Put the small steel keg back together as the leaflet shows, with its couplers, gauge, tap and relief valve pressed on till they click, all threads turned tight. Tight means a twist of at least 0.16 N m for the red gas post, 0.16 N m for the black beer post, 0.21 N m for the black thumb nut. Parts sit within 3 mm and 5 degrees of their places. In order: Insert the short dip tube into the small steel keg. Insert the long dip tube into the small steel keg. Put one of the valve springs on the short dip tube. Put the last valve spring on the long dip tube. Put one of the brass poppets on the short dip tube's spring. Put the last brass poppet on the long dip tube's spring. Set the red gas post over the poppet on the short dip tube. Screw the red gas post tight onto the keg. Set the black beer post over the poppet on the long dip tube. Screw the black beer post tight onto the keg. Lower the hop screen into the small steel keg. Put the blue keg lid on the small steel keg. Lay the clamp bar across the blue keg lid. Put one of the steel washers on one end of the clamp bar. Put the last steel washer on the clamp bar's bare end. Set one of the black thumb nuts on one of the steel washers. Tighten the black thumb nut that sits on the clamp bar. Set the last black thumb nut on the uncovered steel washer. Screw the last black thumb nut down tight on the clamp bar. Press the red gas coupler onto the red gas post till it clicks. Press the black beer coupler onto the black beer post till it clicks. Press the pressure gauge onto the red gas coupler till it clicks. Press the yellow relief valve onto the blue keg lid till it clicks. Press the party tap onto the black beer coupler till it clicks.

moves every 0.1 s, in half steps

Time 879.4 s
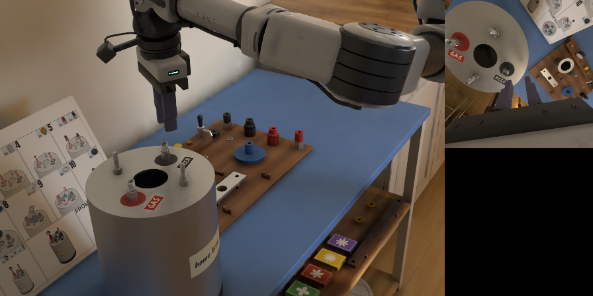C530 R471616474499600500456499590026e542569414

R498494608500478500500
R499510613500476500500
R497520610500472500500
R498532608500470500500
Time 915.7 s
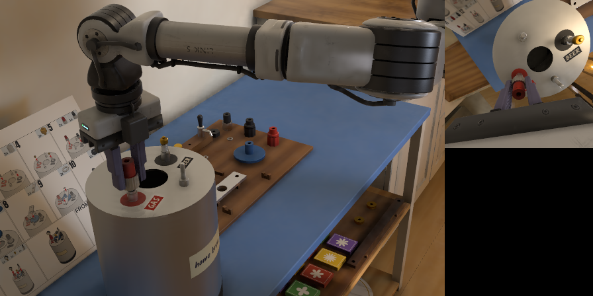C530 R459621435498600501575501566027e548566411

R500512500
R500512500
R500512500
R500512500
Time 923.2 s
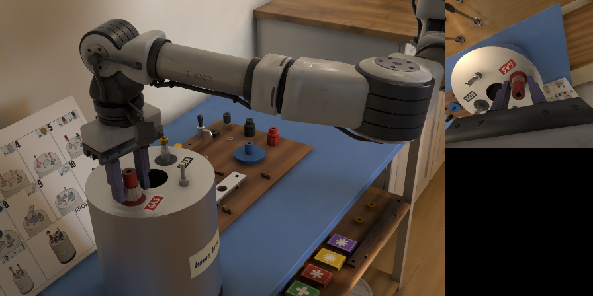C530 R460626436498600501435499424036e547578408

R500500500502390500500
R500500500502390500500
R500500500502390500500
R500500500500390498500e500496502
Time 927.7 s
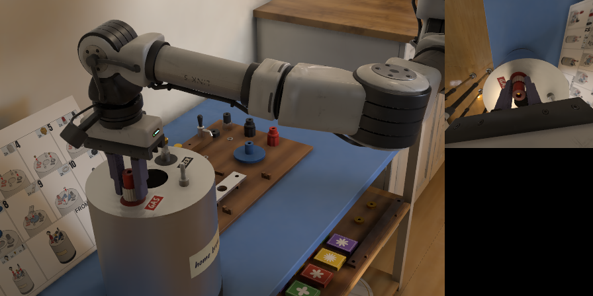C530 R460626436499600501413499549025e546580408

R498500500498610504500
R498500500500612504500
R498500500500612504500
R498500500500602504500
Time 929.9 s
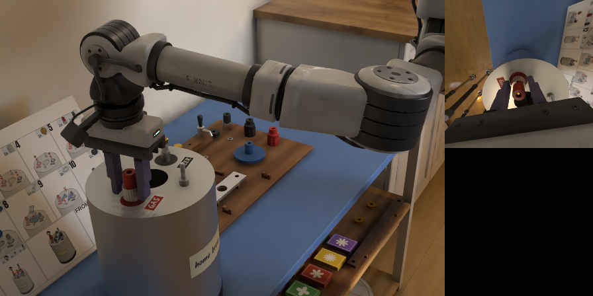C530 R460626436498600501405498532036e547581408

R500500500502390500500
R500500500502390500500
R500498500502390500500
R500500500502390500500
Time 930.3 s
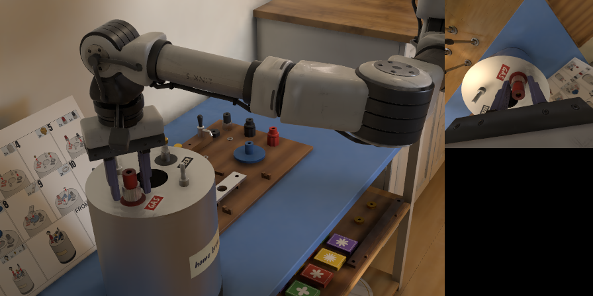C530 R459626436498600501410498456036e547579408

R500500500502390500500
R500500500502392498500
R500500500502392498500
R500500500500390500500e502496500
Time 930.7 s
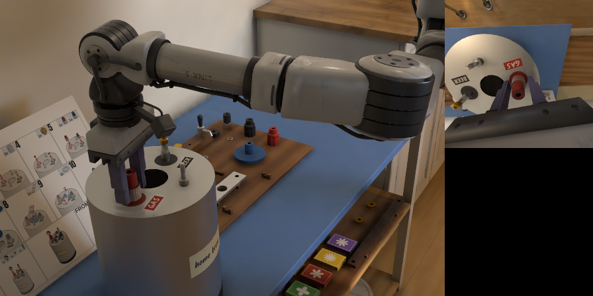C530 R459626436498600501468500405036e547577408

R500500500500390500500
R500500500502390500500
R500500500502390500500
R500500500502390500500
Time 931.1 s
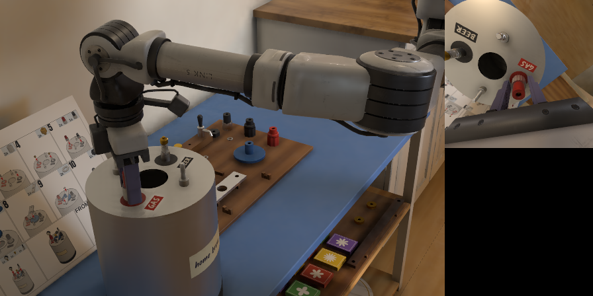C530 R459626436498600500544501410036e547576409

R500500500502390500500
R500500500502390500500
R500500500502390500500
R500500500502392498500
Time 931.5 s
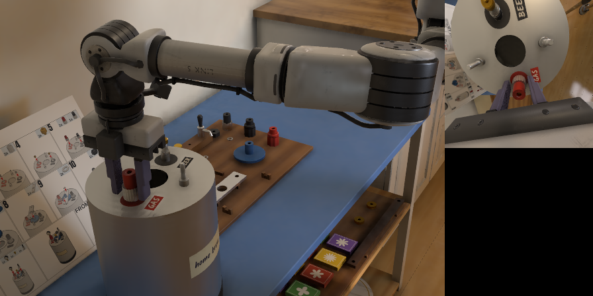C530 R459626436498600500595502468036e548573409

R500500500502392498500
R500498500502390500500e500490502
R500500500500390500500
R500500500502390498500
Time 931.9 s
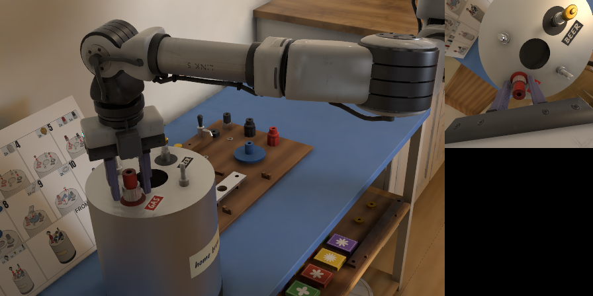C530 R459626436498600500590502544036e548570409

R500500500502414498500
R500500500500456500500
hold
hold
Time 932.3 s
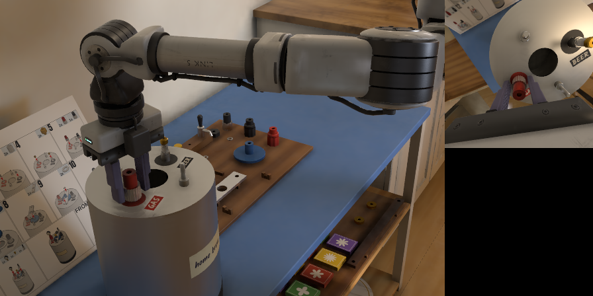C530 R459626436498600500573501568036e548568410

R500500500500500500500
hold
hold
R500500500500500500464
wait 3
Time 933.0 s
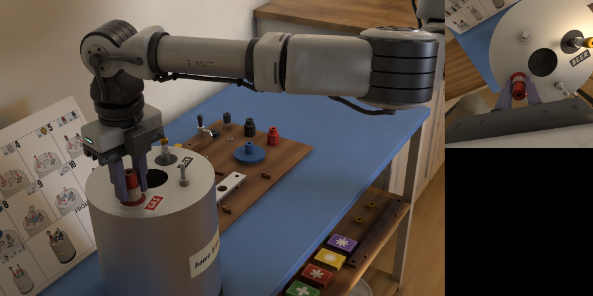C530 R460626436498600500573501569026e548568410

hold
hold
R500500498500524500500
R500500498500566500500
R500500498498596500500
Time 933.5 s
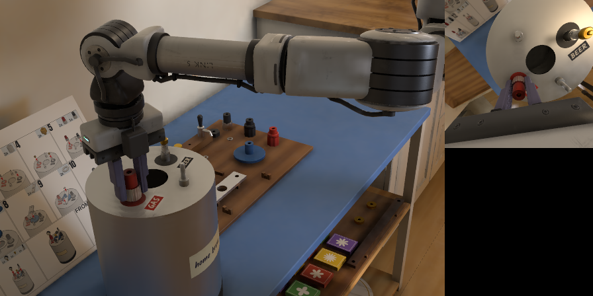C530 R460626436498600501585501552025e548569410

R500500500498608502500
R498500500498610502500
R498500498498610502500
R498500498498610502500
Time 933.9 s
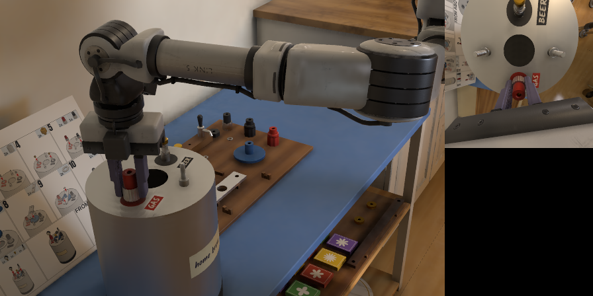C530 R460626436499600501597501477025e547572409

R498500498498610504500
R498500498498610504500
R498500500498610504500
R496500500498610504500
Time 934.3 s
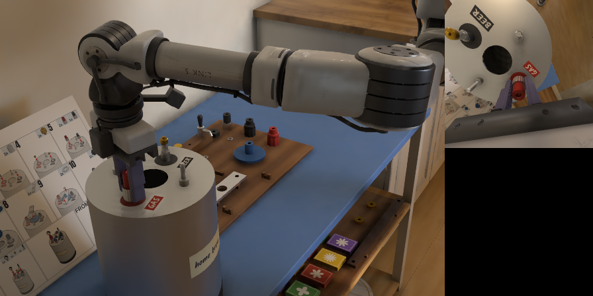C530 R460627436500600501553501415025e547574409

R496500500498610504500
R496500500497610506500
R496500500497610506500
R496500500500610504500e502516496
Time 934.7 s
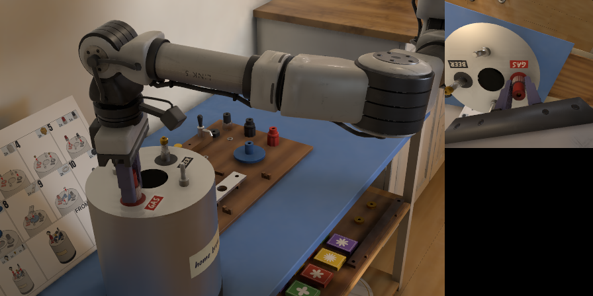C530 R460627436499600500477500403025e547576409

R496500500500610504500
R496500500500610504500
R498500502500610504500
R498500502500610504500
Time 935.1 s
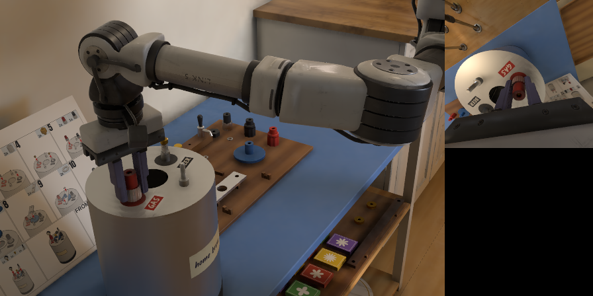C530 R460627435499600500415500447025e546579408

R498500502500610504500
R498500502500610504500
R498500502500610504500
R498500502500610504500
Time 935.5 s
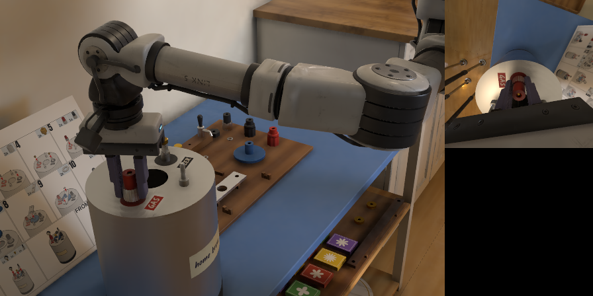C530 R460627435499600500403499523025e546580408

R498500502500610504500
R498500502500610504500
R498500502500610504500
R498500500500610504500
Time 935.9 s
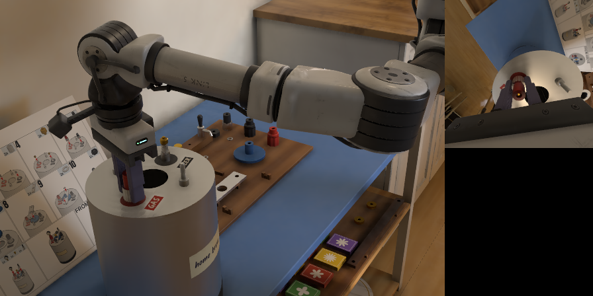C530 R460627435500600500447500585025e546581409

R500500500500610504500
R500500500500586504500
R500500500500544504500
hold
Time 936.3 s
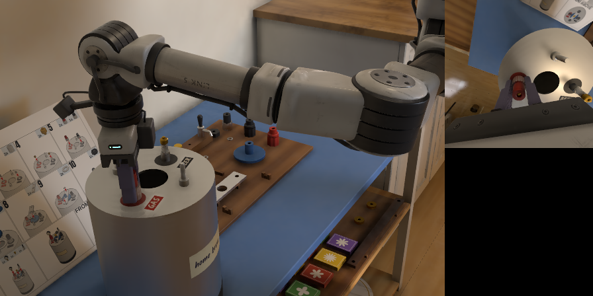C530 R460627436499600500503500600025e546582408

hold
R500500500500500502511
hold
hold
hold
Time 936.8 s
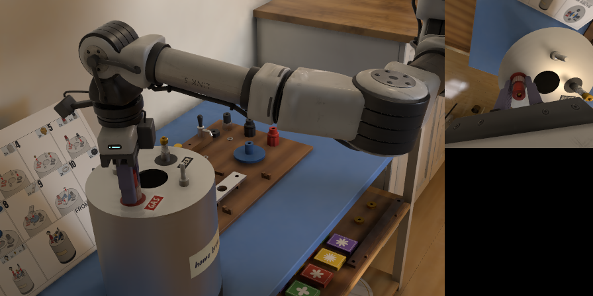C530 R460627436499600500503500600035e546582408

hold
hold
R498500500500492500500
R498500500502456500500
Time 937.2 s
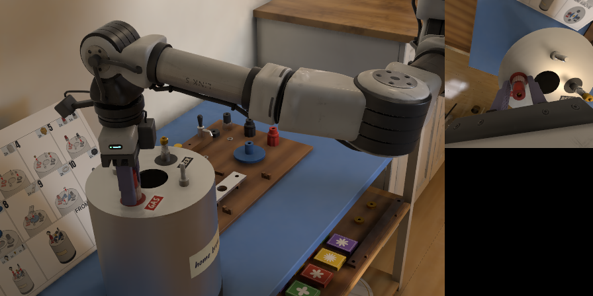C530 R460627435498600500501500600036e546582408

R500500500502416500500
R500500500502396500500e504498498
R500498500502392500500
R500500500502390500500
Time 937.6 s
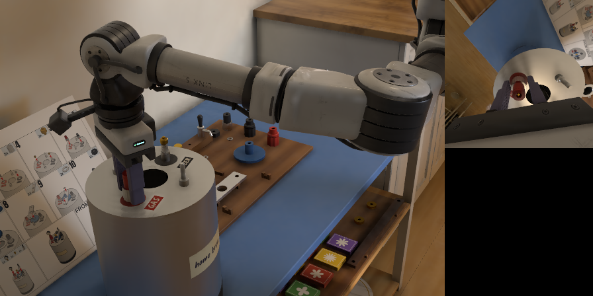C530 R459627436498600501439498579036e546581408

R500500500502390500500
R500500500502390498500e500500500
R500500500502390498500
R500500500502390500500
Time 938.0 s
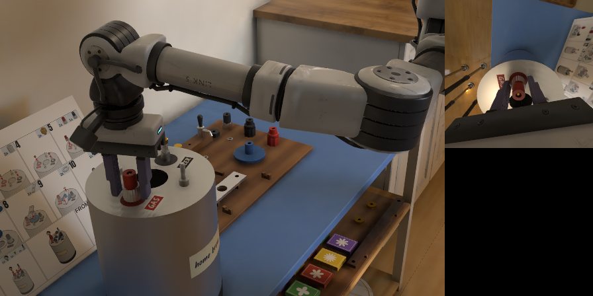C530 R459627436498600501401498513036e546581408

R500500500500390500500
R500500500502390500500
R500500500502390500500
R500500500502390500500
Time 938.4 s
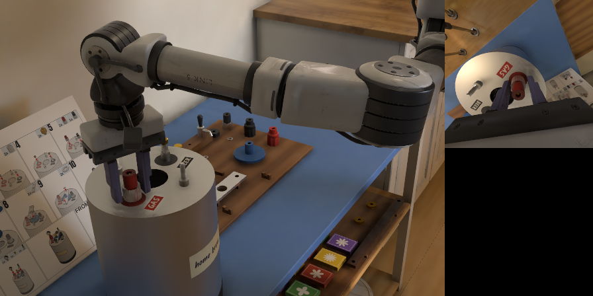C530 R459627435498600500421498439036e547579408

R500500500502392498500
R500500500502392498500
R500500500502390500500
R500500500502390500500e500498500
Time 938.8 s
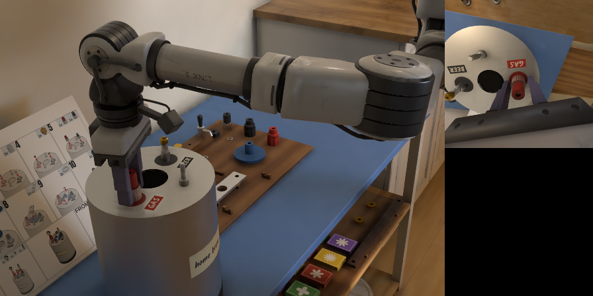C530 R459627436498600501487500401036e547577408

R500500500502390500500
R500500500502390500500
R500498500500390500500
R500500500500390498500
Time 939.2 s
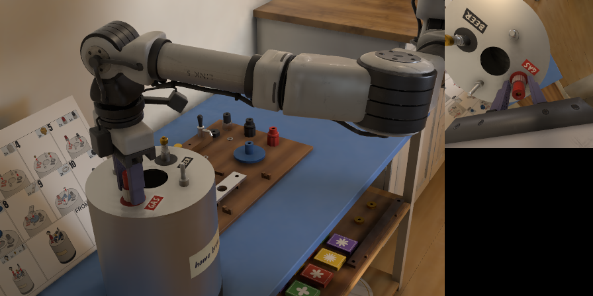C530 R459627435498600500561502421036e547575408

R500500500502390498500
R500500500502390500500
R500500500502398500500
R502500500500434500500
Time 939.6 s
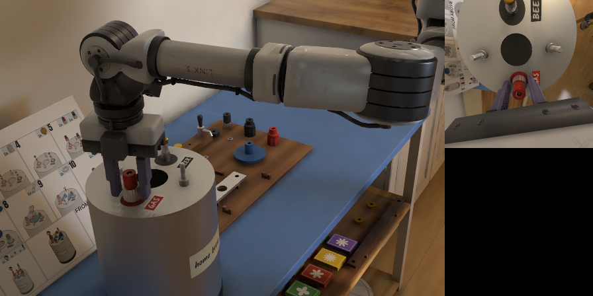C530 R459627436498600500599502486036e548572409

R500500500500474500500
hold
hold
R500500500500502500464
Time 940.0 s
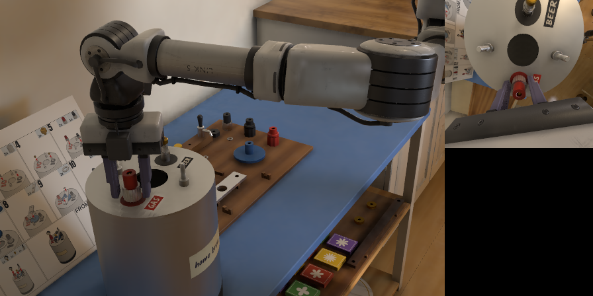C530 R459627436498600500600502497036e548572409

hold
R500500500500500500500
hold
hold
hold
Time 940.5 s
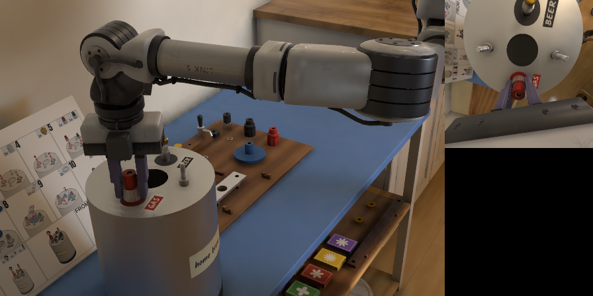C530 R460627436498600500600502497025e548572409

R498500500500508500500
R498500500500544500500
R498500500500584502500
R498500500498606502500
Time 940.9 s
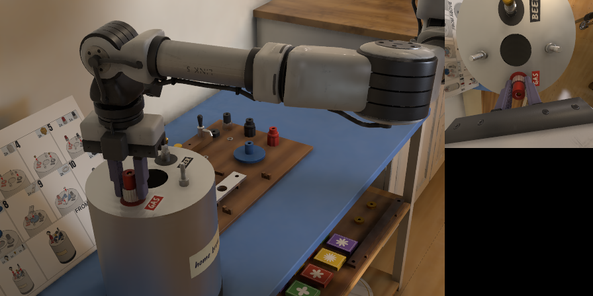C530 R460627436498600501595502468025e548573409

R498500500498610502500
R498500500498610502500
R498500500498610502500
R498500500498610502500
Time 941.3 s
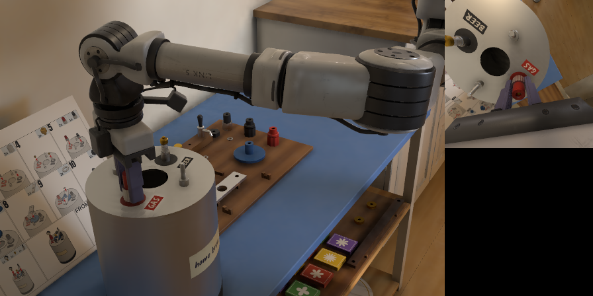C530 R460627436499600501544501410025e547575409

R498500500498610502500
R498500500498610504500
R498500500498610504500
R498500500498610504500
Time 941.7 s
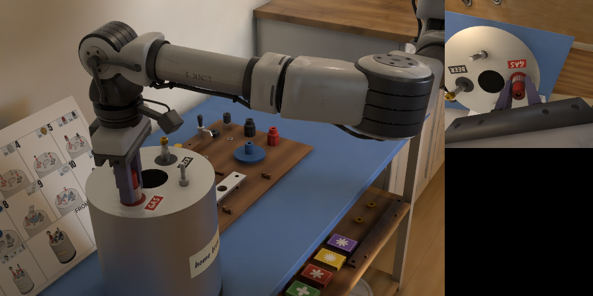C530 R460627436499600501468500405025e547577409

R498500500498610504500e498514498
R498500500498610504500
R498500500498610504500
R498500500498610504500
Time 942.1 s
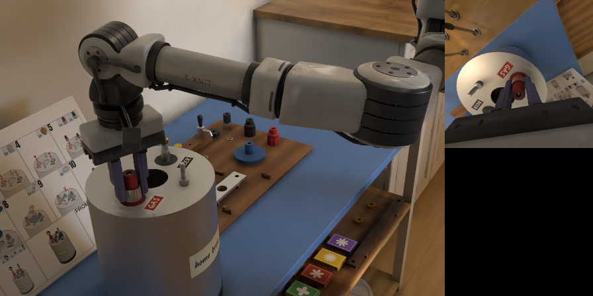C530 R460627436499600501410500456025e546579408

R498500500498610504500
R498500500498610504500
R498500500498610504500
R498500500498610504500
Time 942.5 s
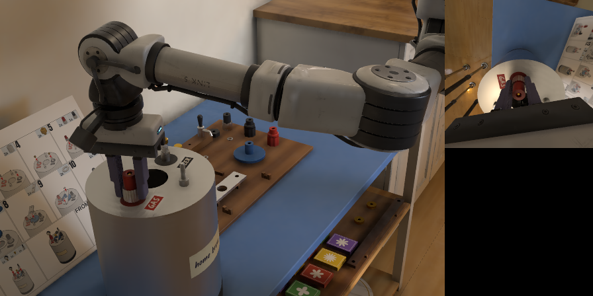C530 R460627436500600501405499532025e546581408

R498500500498610504500
R498500500498612504500
R498500500500612504500
R498500500500610504500
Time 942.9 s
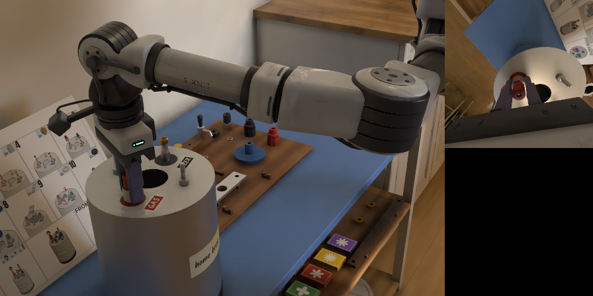C530 R460627436500600501457499590025e546582408

R498500500500602504500
R498500500500566504500
R498500500500526504500
hold
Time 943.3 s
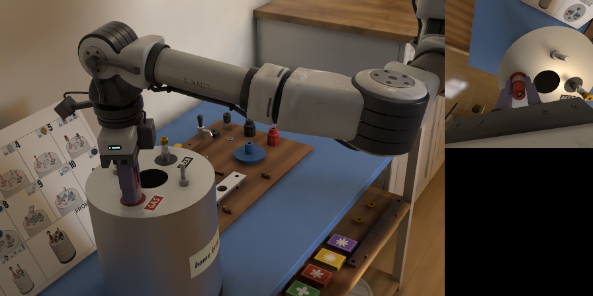C530 R460627436500600500504500600025e546582408

hold
R498500500500500504511
hold
hold
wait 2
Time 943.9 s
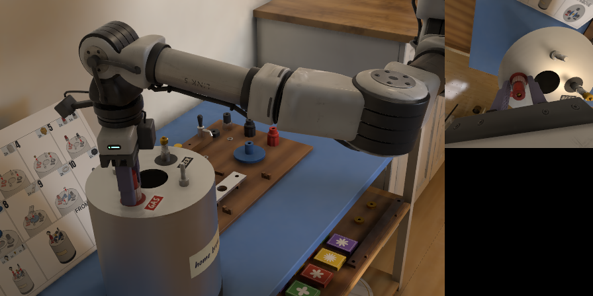C530 R460627436499600500505500600036e546582408

hold
R500500500502492500500
R500500500502456500500
R500500500502416500500
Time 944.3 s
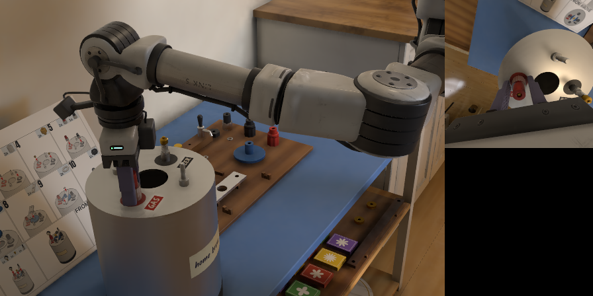C530 R460627436498600501493499600036e546582408

R500500500500394500500e500502500
R500500500502390500500
R500500502502390500500
R500500500502390500500
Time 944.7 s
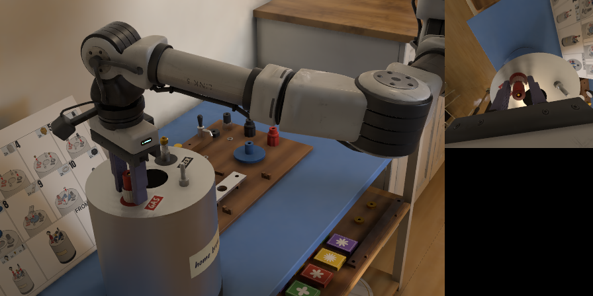C530 R459627436498600500425498566036e547582408

R500500500502392498500
R500500500502392498500
R500500500502390500500
R500500500502390500500
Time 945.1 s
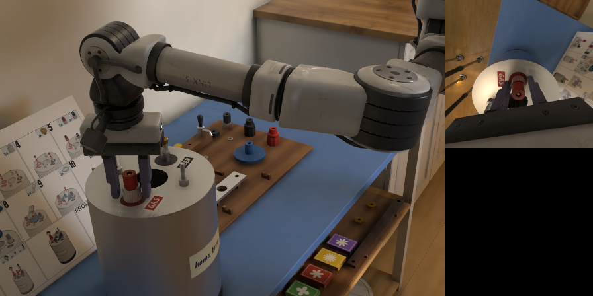C530 R459627436498600500400498495036e547580408

R500500498502390500500
R500500500502390500500
R500500500502390500500
R500500500502390498500
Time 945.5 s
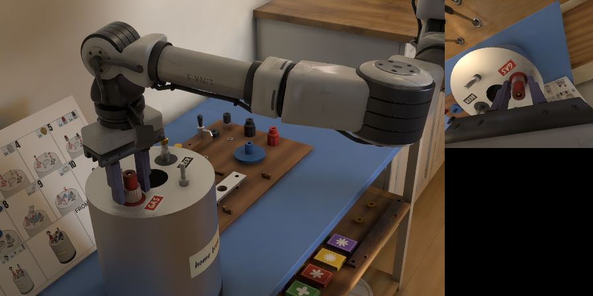C530 R460627436498600501433499425036e547578408

R500500500502390498500e498496502
R500500500500390500500
R500500500500392500500
R500500500502392500500
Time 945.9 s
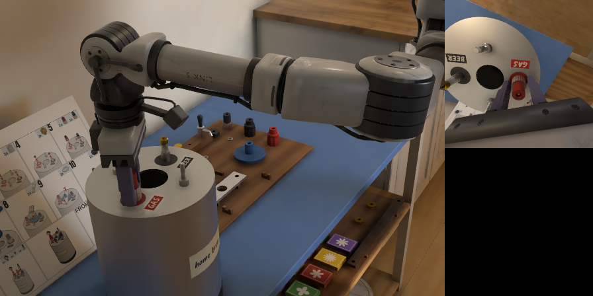C530 R460627435498600500505500400036e547577408

R500500500502390500500
R500500500502390500500
R500500500502390500500
R500500500502390500500
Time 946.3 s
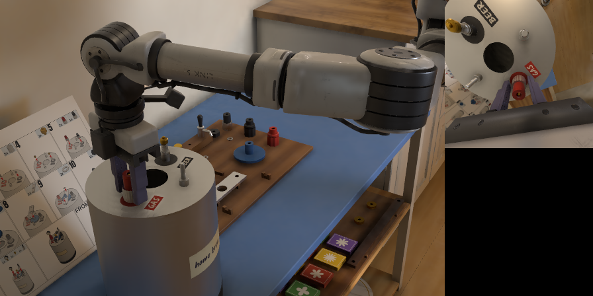C530 R459627436498600501574502433036e548574409

R500500500502390498500e500494502
R500500500502398498500
R500500500500434500500
R500498500500474500500
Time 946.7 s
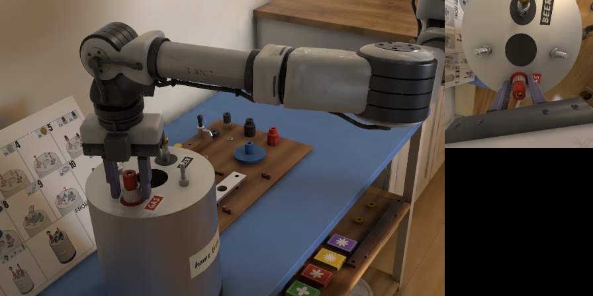C530 R459627436498600500600502494036e548573409

R500500500500496500500
hold
R500500500500500500464
hold
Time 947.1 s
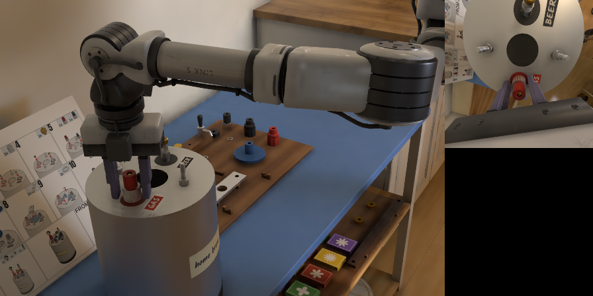C530 R459627436498600500600502496036e548573409

hold
hold
hold
hold
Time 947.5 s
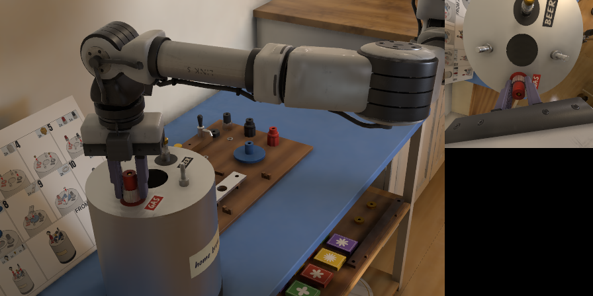C530 R460627436498600501600502496025e548573409

R498500500500508500500
R498500500500544500500
R498500500498582502500
R498500500498604502500
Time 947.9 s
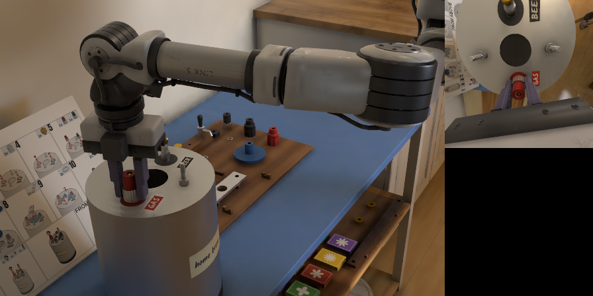C530 R460627436498600501595502468025e548574409

R498500500498608502500
R498500500498608502500
R498500500498608502500
R498500500498608504500
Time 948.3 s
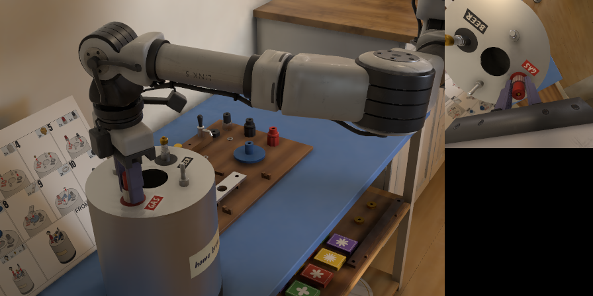C530 R460627436499600501545501411025e547576409

R498500500498608504500
R498500500498608504500
R498500500498608504500
R498500500498608504500
